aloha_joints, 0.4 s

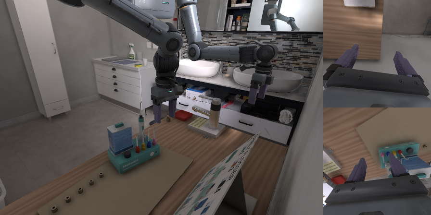R joints 73 38 -111 107 -62 -22 -22, 370 -184 1008, 0 0 -100, -4 -100 0, 60. L joints 15 1 1 84 5 -99 -6, 518 266 1014, 0 0 -100, 0 100 0, 94. Torso joints 672. Base. Camera 823 -595 1320, -69 60 -41, 65 76 0
[0.257, 0.019, 0.011, 1.474, 0.095, -1.732, -0.110, 1.00, 1.278, 0.668, -1.944, 1.864, -1.091, -0.377, -0.383, 0.64, 0.672, 0.000, 0.000, 0.000]

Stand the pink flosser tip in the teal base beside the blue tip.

[0.257, 0.019, 0.011, 1.474, 0.095, -1.732, -0.110, 1.00, 1.279, 0.659, -1.940, 1.848, -1.093, -0.368, -0.388, 0.63, 0.672, 0.000, 0.000, 0.000]
